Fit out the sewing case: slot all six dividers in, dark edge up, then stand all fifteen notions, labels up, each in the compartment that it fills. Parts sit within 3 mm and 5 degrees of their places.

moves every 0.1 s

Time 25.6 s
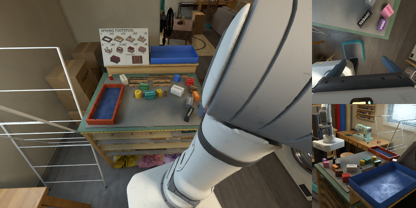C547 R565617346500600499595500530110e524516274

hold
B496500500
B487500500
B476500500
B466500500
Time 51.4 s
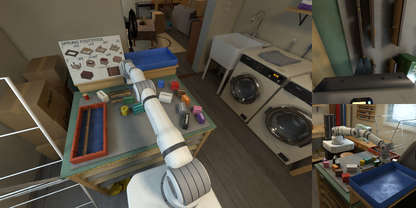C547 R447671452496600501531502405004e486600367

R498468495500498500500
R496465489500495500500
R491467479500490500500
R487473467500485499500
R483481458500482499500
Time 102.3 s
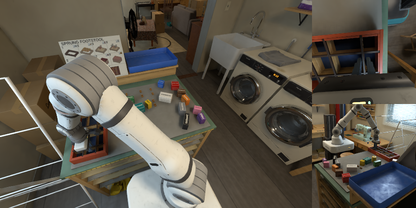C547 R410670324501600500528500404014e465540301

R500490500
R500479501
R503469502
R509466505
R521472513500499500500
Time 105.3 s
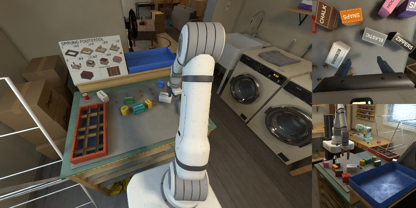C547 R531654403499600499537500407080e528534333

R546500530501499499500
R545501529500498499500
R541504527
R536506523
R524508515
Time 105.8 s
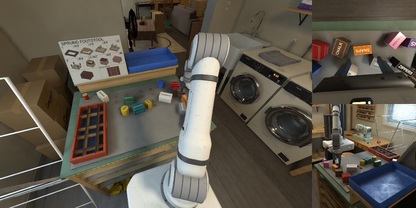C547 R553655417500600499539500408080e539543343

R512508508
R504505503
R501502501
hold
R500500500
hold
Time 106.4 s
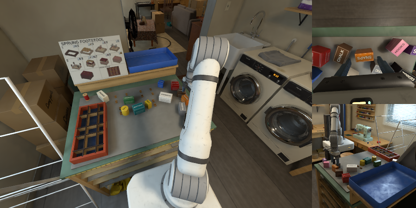C547 R557658420500600500539500408080e541545345

hold
R500506499
R500512499
R500517499
R500518499
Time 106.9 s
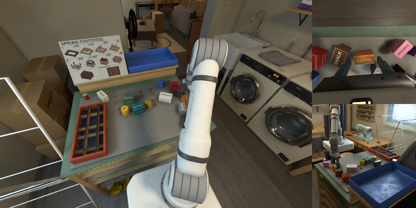C547 R557663419500600500539500408080e541547347

R500515499
R500509500
R500504500
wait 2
R500500500500500500495
hold
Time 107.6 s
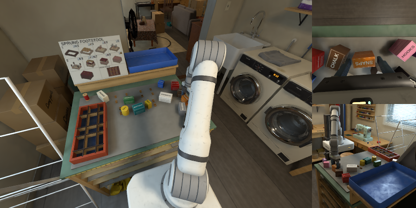C547 R557667419500600500539500408080e542549349

hold
hold
R500500500500500500495
hold
R500499500500500500495
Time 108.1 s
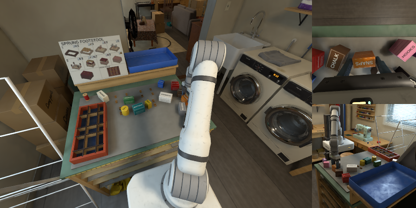C547 R557667419500600500539500408070e542549349

hold
R500500499501500500496
R500500499
hold
hold
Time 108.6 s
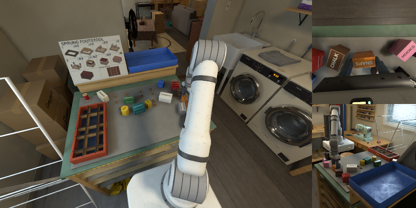C547 R557667419500600500539500408064e542549349

R500489500
R498477500
R491467499
R482465497
R471469496
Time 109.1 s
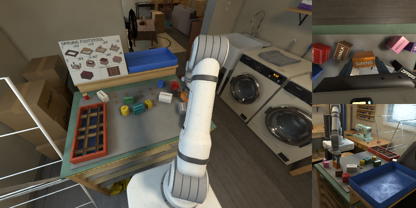C547 R553655419500600501539501408064e539543343

R462475494499501500500
R454482493
R450488493500501501500
R447493493500501501500
R446496492500501500500
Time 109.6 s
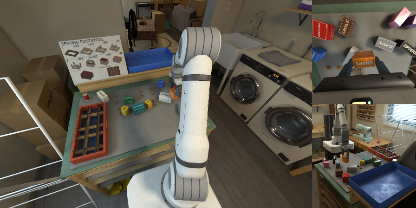C547 R529646415500600500537500407064e527537337

R444498492500501500500
R443499491500502501500
R443500491
R443500492500501500500
R443500492500501500500
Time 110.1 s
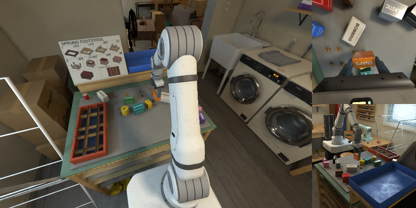C547 R499646411500600500535500406064e514535335

R443499491
R444499491500501501500
R443500491500502501500
R443500492
R443500492500501500500
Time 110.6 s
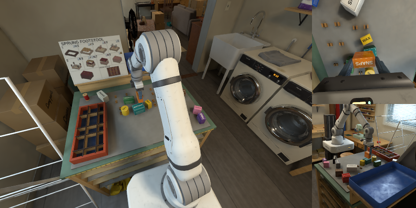C547 R469646406500600500533500406064e501538334

R444499492500501500500
R444500492500501501500
R443500491500501501500
R443500491500502501500
R444500491
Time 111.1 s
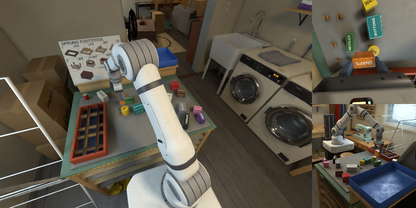C547 R439646402500600500530500405064e486544334

R446500492
R447501492500501500500
R449502492
R452504493500501501500
R458505494500501501500
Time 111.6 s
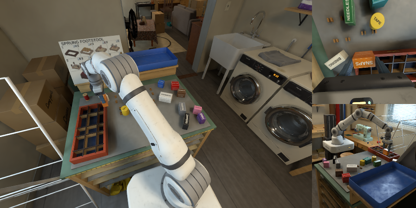C547 R411647398500600500529500404064e471556335

R471507496
R484508498
R494505499
R498502499
hold
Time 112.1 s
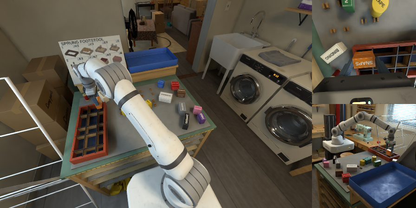C547 R402650397500600500528500404064e465561335

hold
hold
R500508500501501500500
R500517500
R500526500
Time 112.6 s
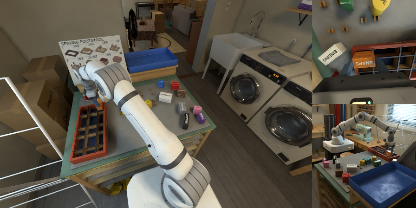C547 R402655397500600501527501404064e465562336

R500527500
R501522500
R501514500
R500507500
R500503500500500500509
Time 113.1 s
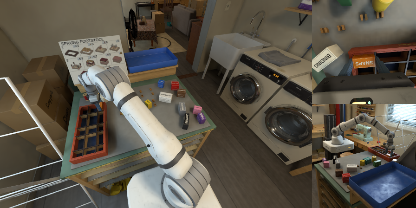C547 R402664397500600501527501404064e463566337

hold
hold
hold
hold
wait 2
R500500499
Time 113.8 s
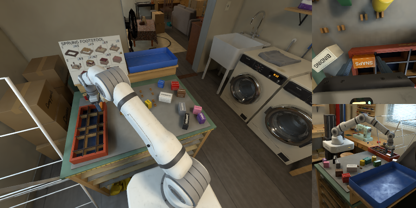C547 R402664397500600501527501404073e463567337

hold
hold
hold
R500490500
R502479501
R509473506500498500500
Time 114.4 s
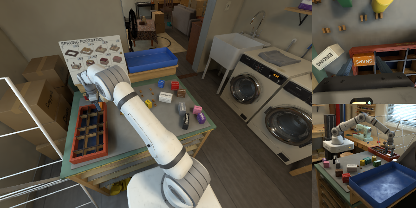C547 R402660397500600501527501404073e464565337

R518474512500496500495
R529482520500493499500
R539490525500490499500
R544497528500489499494
R546499530500489499500
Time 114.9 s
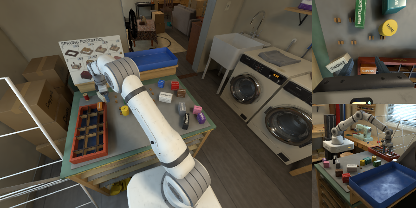C547 R416652406501600501539501408065e473559340

R546500531501489499500
R546500531501489499500
R546500531501489499500
R546500530500489499500
R546500530500489499500
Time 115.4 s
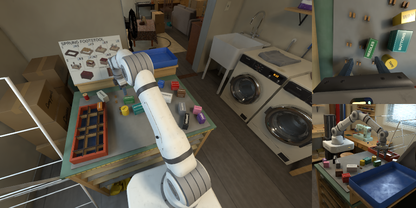C547 R443652424502600502558501419065e485559348

R546500531501489499500
R546500531501489499500
R546499530501490499500
R546499530501490499500
R546500530501489499500
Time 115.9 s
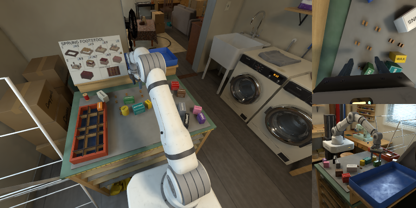C547 R467652440502600503573501432065e497562356

R546500531501489499500
R546500531501489499500
R546500530501489499500
R546500530501489499500
R545500530501489499500
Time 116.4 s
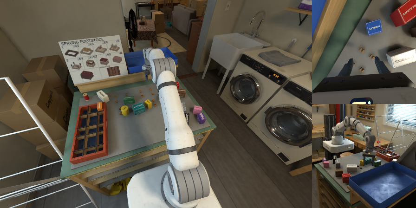C547 R492652457502600505586500449065e508572365

R544501529501489499500
R540505527501490499500
R534510523501492500500
R522512514500495500500
R510511506
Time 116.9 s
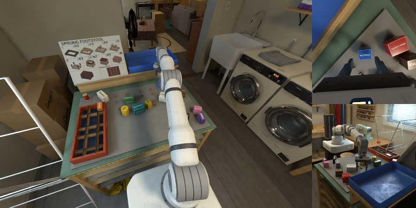C547 R511656469502600506593501463065e518590373

R502506502
R500503501
hold
hold
hold
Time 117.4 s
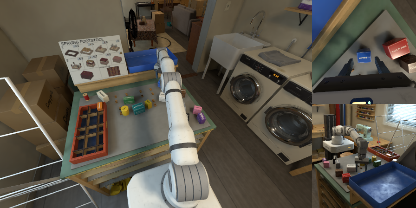C547 R511657470502600506593500463065e518593374

hold
R500506500
R501512500
R501517500
R501517500501500500500
R500514500
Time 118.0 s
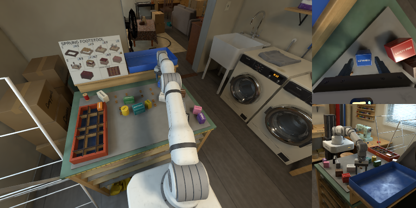C547 R512664470502600506593500463065e518594374

R500508500
R500504500
hold
hold
R500500500500500500483
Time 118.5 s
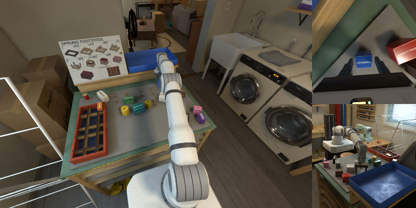C547 R512666470502600507593500463065e518594374

hold
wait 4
R500499500500500500496
hold
hold
hold
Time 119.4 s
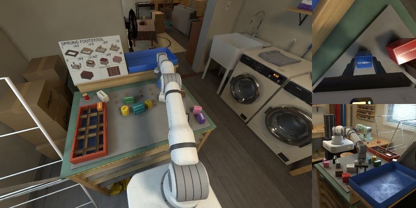C547 R512666470502600507593500463050e518595374

R500490499
R499479498
R494468494500497500500
R489465488500494500500
R481467481500490500500
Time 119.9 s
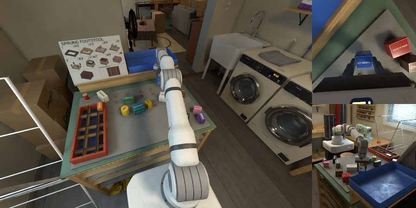C547 R509655468502600507595501467050e517585371

R475474474500487500500
R469482470500485500500
R466487468499483500500
R465492466499482500500
R465495465500482500500
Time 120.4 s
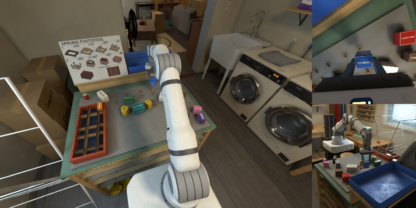C547 R493646452500600507600500495050e510563360

R464498464500481500500
R463499464500481500500
R463499464500481500500
R463499464499481500500
R463499464499481500500
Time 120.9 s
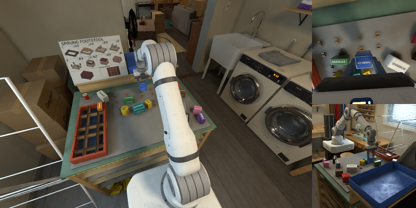C547 R474645433498600507595500530050e502550348

R463500464500482500500
R463500464500481500500
R463499464500481500500
R463499464499481500500
R463499463499481500500
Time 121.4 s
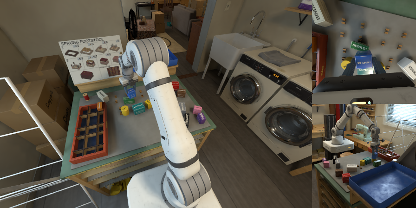C547 R454645414496600505579500561050e494543338

R463500463500481500500
R464500463500481501500
R464500464500481501500
R463499464500482500500
R463500463499482500500
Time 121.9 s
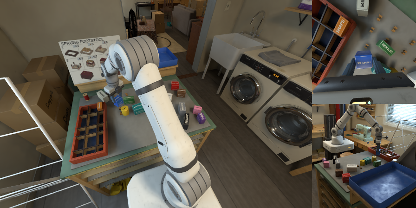C547 R436645396494600504556500583050e486540328

R463499464499481500500
R464499464500481500500
R463499464500481500500
R463500463500481500500
R463500464500481500500
